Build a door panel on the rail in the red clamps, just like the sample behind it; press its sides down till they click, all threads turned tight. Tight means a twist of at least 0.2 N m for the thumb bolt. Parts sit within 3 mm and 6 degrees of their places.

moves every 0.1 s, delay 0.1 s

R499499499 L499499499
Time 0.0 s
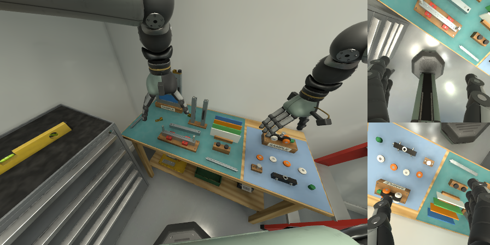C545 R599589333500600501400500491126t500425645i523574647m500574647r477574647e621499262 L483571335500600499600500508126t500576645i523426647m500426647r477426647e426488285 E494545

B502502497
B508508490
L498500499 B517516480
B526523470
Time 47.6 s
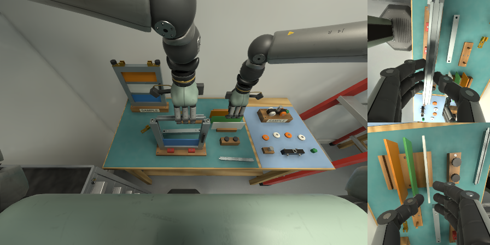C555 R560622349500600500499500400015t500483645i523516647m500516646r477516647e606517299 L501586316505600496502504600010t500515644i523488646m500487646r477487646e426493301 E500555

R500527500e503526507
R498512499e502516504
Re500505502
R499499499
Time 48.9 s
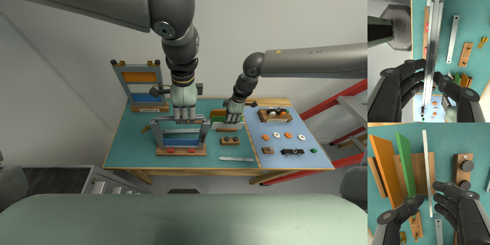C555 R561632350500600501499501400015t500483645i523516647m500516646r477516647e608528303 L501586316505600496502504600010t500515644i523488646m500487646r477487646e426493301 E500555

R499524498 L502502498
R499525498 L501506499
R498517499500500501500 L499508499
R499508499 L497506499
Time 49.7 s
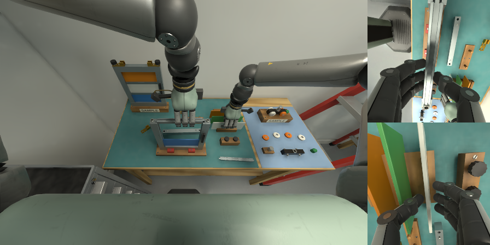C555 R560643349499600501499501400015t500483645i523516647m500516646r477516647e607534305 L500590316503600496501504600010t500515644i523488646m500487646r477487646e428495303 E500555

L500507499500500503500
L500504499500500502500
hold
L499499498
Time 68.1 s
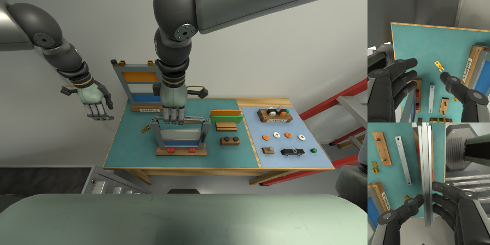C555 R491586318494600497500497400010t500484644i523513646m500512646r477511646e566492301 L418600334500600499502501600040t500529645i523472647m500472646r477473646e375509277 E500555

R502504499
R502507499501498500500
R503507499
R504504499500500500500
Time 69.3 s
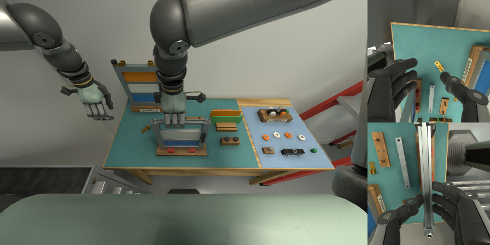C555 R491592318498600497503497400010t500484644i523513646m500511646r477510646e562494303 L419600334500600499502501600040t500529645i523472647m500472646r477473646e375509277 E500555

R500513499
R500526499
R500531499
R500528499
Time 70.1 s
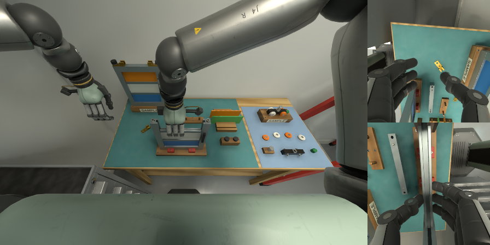C555 R491608318499600497503497400010t500484644i523513646m500511646r477510646e559503309 L418600334500600499502501600040t500529645i523472647m500472646r477473646e375509277 E500555

hold
R500499499t500511496i500494498m500493497r500493497e497497498
R500498499t500501500i500499500m500499500r500499500
Rt500499500i500501500m500501500r500501500
hold
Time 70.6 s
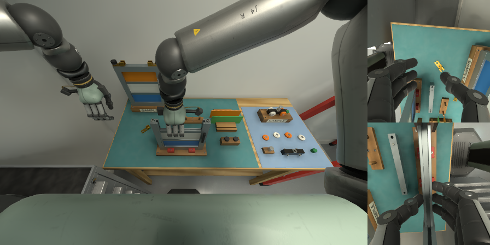C555 R491608318499600497503497400011t500483645i523513646m500512646r477511646e559502309 L418600334500600499502501600040t500529645i523472647m500472646r477473646e375509277 E500555

hold
R501498499
hold
R501496499
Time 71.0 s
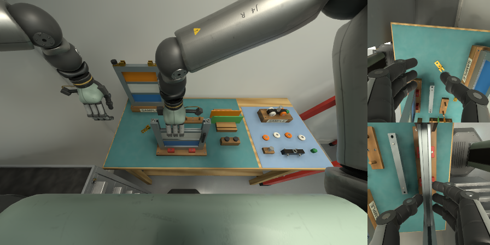C555 R491607318499600497503497400014t500481645i523514646m500513646r477512646e559502308 L419600334501600499502501600040t500529645i523472647m500472646r477473646e375509277 E500555

R501485499t500502499
R503473500
R512465506
R522465514i500501500m500502500r500503500
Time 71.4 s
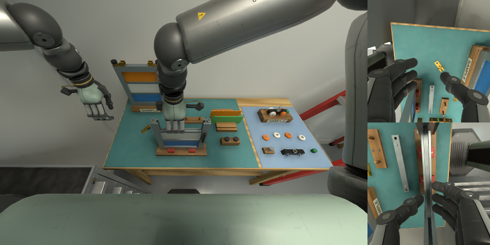C555 R492600318499600497503497400013t500483644i523514646m500513646r477512646e561499306 L419600334501600499502501600040t500529645i523472647m500472646r477473646e375509277 E500555

R535476525500501499500t500500501m500503500r500504500
R544490533i500502501
R549501537501501500500e528501495
R549509537e526504497
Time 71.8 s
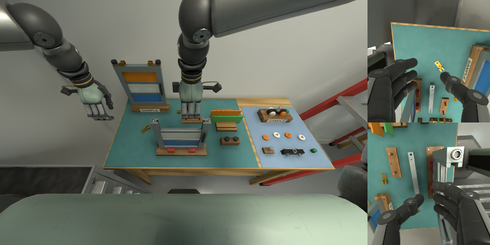C555 R505591329499600497502497400015t500483645i523515646m500515646r477515646e572495302 L419600334501600499502501600040t500529645i523472647m500472646r477473646e375509277 E500555

R548514535
R547518534501501499500
R546521534
R545523534502501500500e518523509
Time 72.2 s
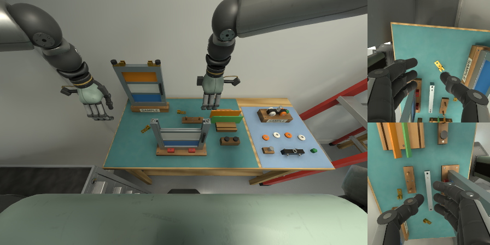C555 R528598346499600498501498400015t500483645i523516647m500516646r477516646e582498302 L418600334500600499502501600040t500529645i523472647m500472646r477473646e375509277 E500555

R545526534502501500500e522534513
R544529533e518534513
R542531531e513534512
R539534529501501499500e509533511
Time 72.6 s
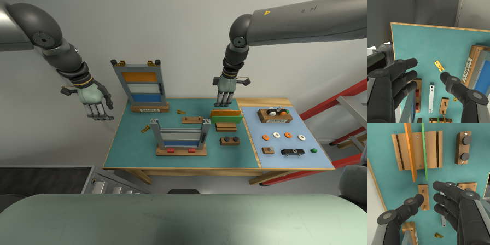C555 R548611361499600500500500400015t500483645i523516647m500516646r477516646e591510305 L418600334500600499502501600040t500529645i523472647m500472646r477473646e374509277 E500555

R533538525502501499500e506535512
R525537519e504534511
R515533510e500527509
R504524503
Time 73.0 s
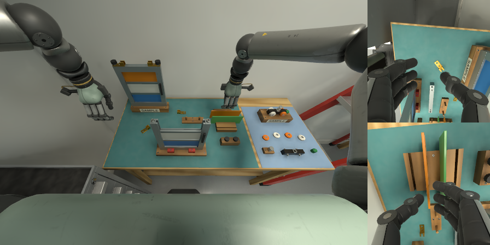C555 R561627371500600500499500400015t500483645i523516647m500516646r477516646e595525310 L418600334500600499502501600040t500529645i523472647m500472646r477473646e375509277 E500555

R500512499
R499503498
hold
R500499499
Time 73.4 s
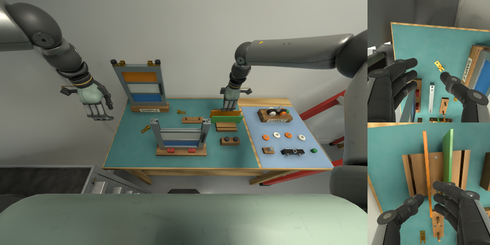C555 R562632372501600501499501400015t500483645i523516647m500516646r477516646e595529311 L418600334500600499502501600040t500529645i523472647m500472646r477473646e375509277 E500555

R500499499
R499503499500501501500
R498508498
R499514498
R500519499
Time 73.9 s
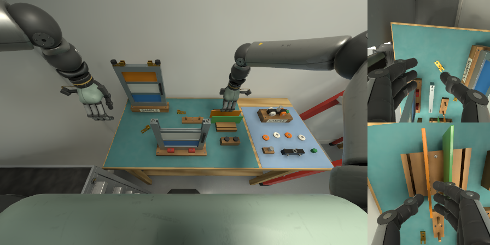C555 R561634372500600501498501400015t500483645i523516647m500516646r477516646e595530312 L418600334500600499502501600040t500529645i523472647m500472646r477473646e375509277 E500555

R500518499e499518504
R500514499500500501500e500517503
R501507499e499509502
Re497503502
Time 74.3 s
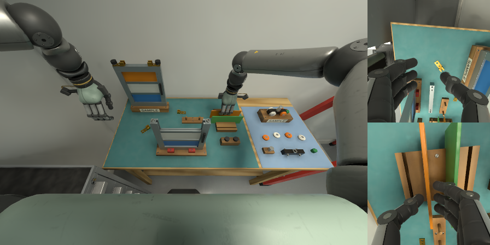C555 R561641371499600501498501400015t500483645i523516647m500516646r477516646e595536313 L418600334500600499502501600040t500529645i523472647m500472646r477473646e375509277 E500555

hold
hold
Rt500502500i500498500m500499500r500499500
Rt500505500i500494500m500496500r500496500
hold
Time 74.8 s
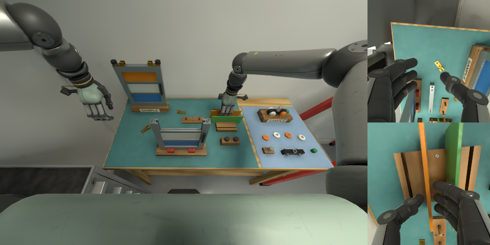C555 R561642372499600501498501400015t500483645i523516647m500516646r477516646e595537313 L418600334500600499502501600040t500529645i523472647m500472646r477473646e375509277 E500555

Rt500505500i500494500m500496501r500496501
Rt500505500i500494499m500496500r500496500
Rt500505500i500494500m500495500r500495500
Rt500500499i500499500m500495500r500494500
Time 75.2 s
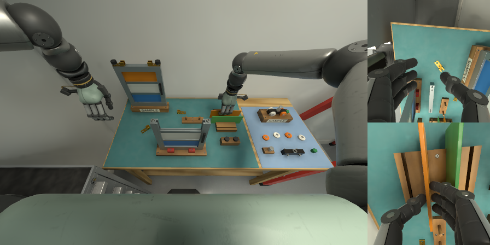C555 R561642372499600501498501400006t500488645i523510647m500511647r477511647e595537313 L418600334500600499502501600040t500529645i523472647m500472646r477473646e375509277 E500555

Rt500499500m500495500r500499500
Rt500511495i500494497m500496498r500496498
Rt500521490i500489495m500493496r500492496
Rt500528484i500485493m500489494r500488494
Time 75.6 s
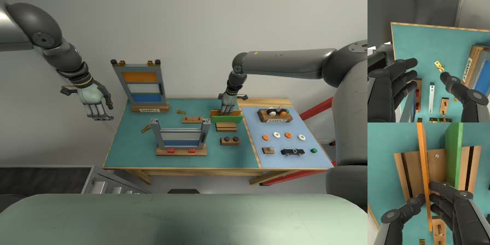C555 R561642372499600501498501400003t500487645i523508647m500508647r477509647e595537313 L418600334500600499502501600040t500529645i523472647m500472646r477473646e375509277 E500555

Rt500526485m500488494
Rt500525486
Rt500524486
hold
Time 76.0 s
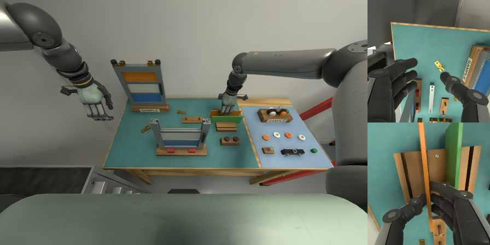C555 R561642371499600501498501400000t500490644i523508647m500508646r477508646e595537313 L418600334500600499502501600040t500529645i523472647m500472646r477473646e375509277 E500555

R500497499
R500486499
R499473497
R492461491
R483453484499500500500
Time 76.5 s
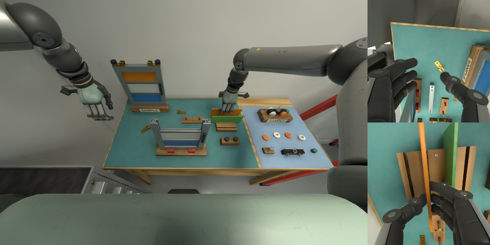C555 R561636371499600501498501400000t500491644i523508647m500508646r477508646e596533312 L418600334500600499502501600040t500529645i523472647m500472646r477473646e375509277 E500555

R475451478
R469453475498500500500e492470494
R467456473e488467494
R466456472498500501500e485465492
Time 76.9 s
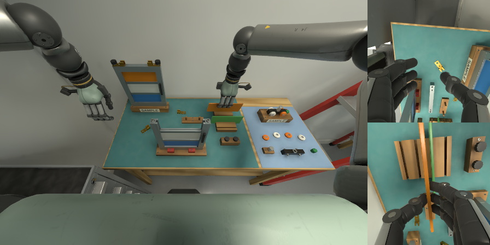C555 R552619364499600500498500400000t500491644i523508647m500508646r477509646e596522308 L418600334500600499502501600040t500529645i523472647m500472646r477473646e374509277 E500555

R466458471498500501500e484468492
R464459470498499501500e481467491
R464461469497500501500e479468490
R463462469497500501500e480474491
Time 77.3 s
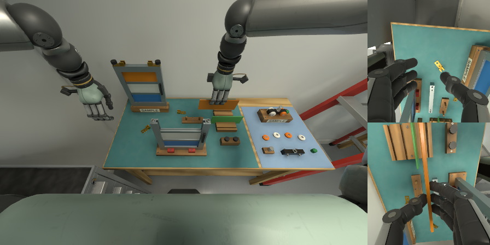C555 R535598351497600498499498400000t500491644i523508647m500508646r477509646e590507304 L418600334500600499502501600040t500529645i523472647m500472646r477473646e375509277 E500555

R462462469e478474489
R462464469498500501500e477474488
R461465468498500501500e477478490
R460466467498500501500t500523487i500485493m500487494r500487494e477484493
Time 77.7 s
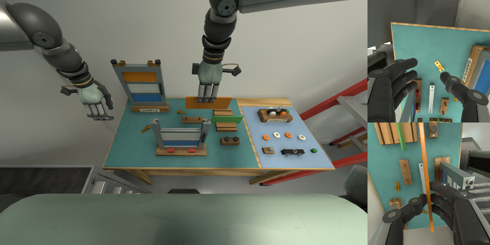C555 R518582338496600495499495400000t500491644i523508647m500508646r477509646e581494299 L418600334500600499502501600040t500529645i523472647m500472646r477473646e375509277 E500555

R460470467498500501500e477487494
R460475467
R466486472499499501500
R475498478
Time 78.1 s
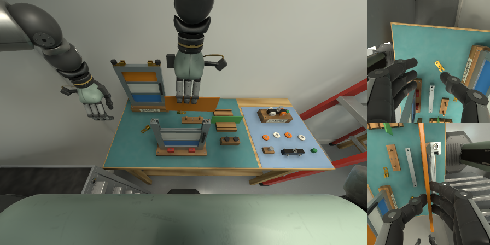C555 R499569324495600493499493400000t500491644i523508647m500508646r477509646e571488296 L418600334500600499502501600040t500529645i523472647m500472646r477473646e375509277 E500555

R486510487499500501500
R496517495
R501512499
hold
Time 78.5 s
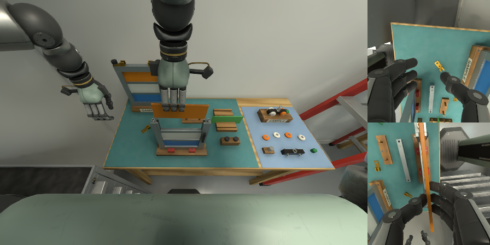C555 R492572318495599491500491400000t500491644i523508647m500508646r477509646e567490298 L419600334500600499502501600040t500529645i523472647m500472646r477473646e375509277 E500555

R501499498
hold
hold
hold
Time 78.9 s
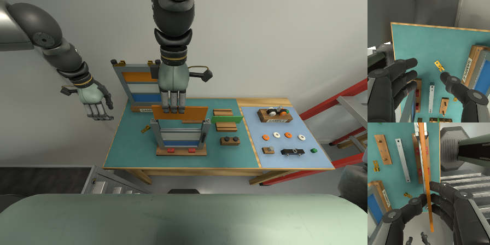C555 R492573318494599491500491400000t500491644i523508647m500508646r477509646e567490299 L419600334500600499502501600040t500529645i523472647m500472646r477473646e375509277 E500555

R503500500
R503500499
hold
hold
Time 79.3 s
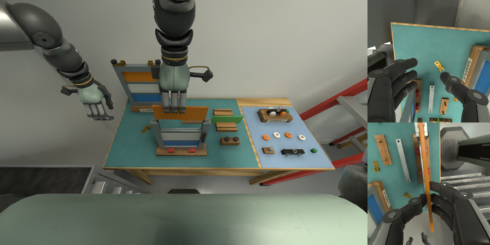C555 R492573318494599491500491400000t500491644i523508647m500508646r477509646e567490299 L419600334500600499502501600040t500529645i523472647m500472646r477473646e375509277 E500555

hold
R501500499500501500500
R500501499
R500504499
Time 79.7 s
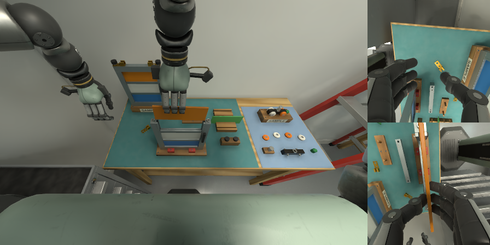C555 R492573318494599491499491400000t500491644i523508647m500508646r477509646e568491299 L419600334500600499502501600040t500529645i523472647m500472646r477473646e375509277 E500555

R501507499500500501500
R503506499
R505504499500500500500
R503504499500500498500
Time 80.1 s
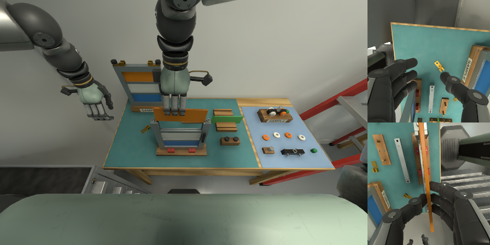C555 R492576318494599491499491400000t500491644i523508647m500508646r477509646e568492300 L419600334501600499502501600040t500529645i523472647m500472646r477473646e375509277 E500555

R500505498500500497500
R499506498500500497500
R498506499500500497500t500522488i500484492m500486493
R499504499
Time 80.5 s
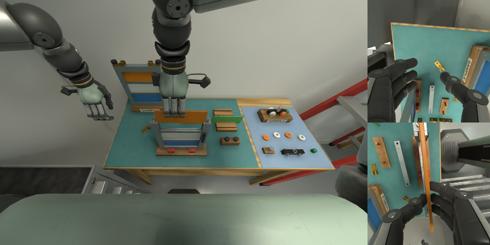C555 R492579318498600491498491400000t500491644i523508647m500508646r477509646e566492301 L419600334501600499502501600040t500529645i523472647m500472646r477473646e375509277 E500555

hold
hold
hold
hold
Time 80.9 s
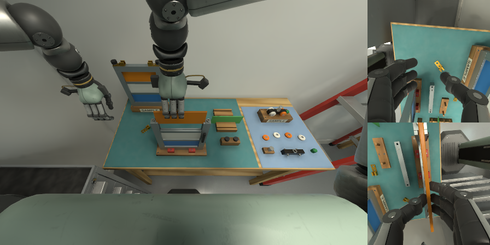C555 R491580318499600491498491400000t500491644i523508647m500508646r477509646e563493301 L419600334500600499502501600040t500529645i523472647m500472646r477473646e375509277 E500555

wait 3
R501510498
R501521498
R501525499e496511509
R500523499
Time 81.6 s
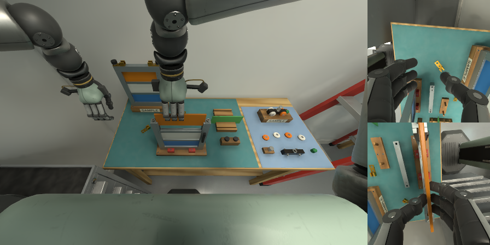C555 R491584318499600491498491400000t500491644i523508647m500508646r477509646e563495304 L419600334500600499502501600040t500529645i523472647m500472646r477473646e375509277 E500555

R501517499
R501511498
R501505498
hold
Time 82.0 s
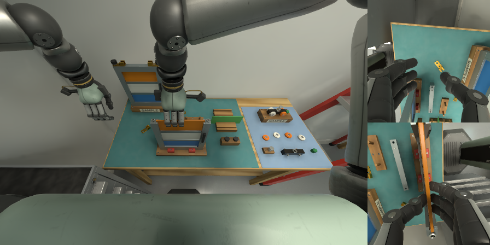C555 R491593318499600491498491400000t500491644i523508647m500508646r477509646e563499306 L419600334500600499502501600040t500529645i523472647m500472646r477473646e375509277 E500555

hold
R501499499t500512495i500492497m500493497r500493497
R501498499t500501500i500499500m500499500r500499500
Rt500499500i500501500m500501500r500501500
L503498499
Rt500500499i500501499m500501499r500501499 L515495501
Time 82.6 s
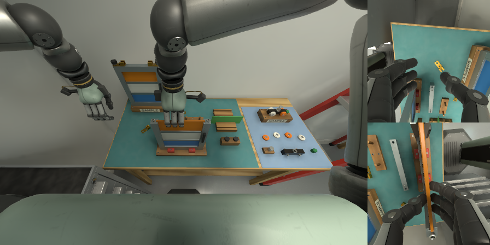C555 R491593318499600491498491400003t500489645i523509647m500509647r477510647e563499306 L419600334501600499502501600040t500529645i523472647m500472646r477473646e375509277 E500555

Rt500499499 L531492502
R501498499t500496500i500505500m500505500r500505500 L548489504500499500500
R502496499t500490500i500509500m500508500r500508500 L559489506e536483528
R502486499t500488500i500512500m500511500r500511500 L563492506e542484530
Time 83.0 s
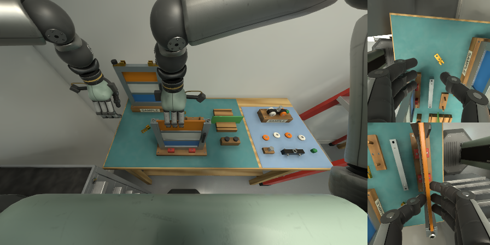C555 R491592318499600491498491400006t500487644i523511647m500511646r477511646e563499306 L431597335501600499501501600040t500529645i523472647m500472646r477473646e382505283 E500555

R503474499t500487500i500512500m500512500r500512500 L564495506e544490531
R512466501501500500500t500491500i500509500 L564500506501499500500e546496531
R524466503t500495500 L563507505e548501531
R541477506501500500500 L562515506e549507531
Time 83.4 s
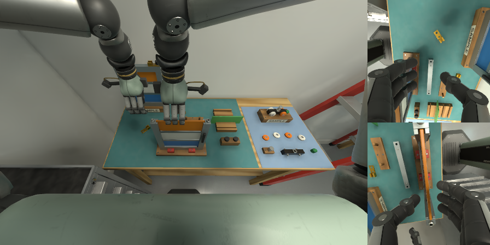C555 R492585318499600491498491400029t500476645i523523647m500522646r477523646e565494302 L454595338500600499501501600040t500529645i523472647m500472646r477473646e401500296 E500555

R554489510502500500500 L560523506e549512530
R560502511502500499500e543494481 L555533506500499500500e547520528
R560509511502500499500e540496479 L547542505e543526526
R557513510502500500500e540504484 L535550502e535532523
